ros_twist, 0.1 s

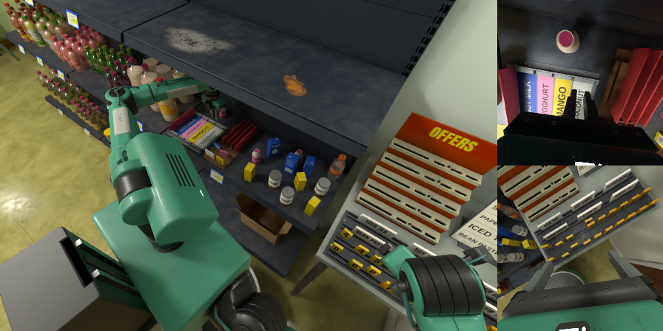R 357 -409 372, 41 -9 -91, -21 -98 0, 110. L 577 519 83, 1 0 -100, 16 -99 0, 14. Base. Camera 39 -248 916, 43 41 -81, 71 -70 2

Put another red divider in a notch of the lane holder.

right_twist: {linear: {x: 0.000, y: 0.000, z: 0.000}, angular: {x: 0.00, y: 0.00, z: 0.00}}
right_gripper: {position: 0.110}
left_twist: {linear: {x: 0.075, y: -0.237, z: 0.000}, angular: {x: -0.01, y: 0.04, z: 0.00}}
left_gripper: {position: 0.014}
cmd_vel: {linear: {x: 0.000, y: 0.000}, angular: {z: 0.00}}
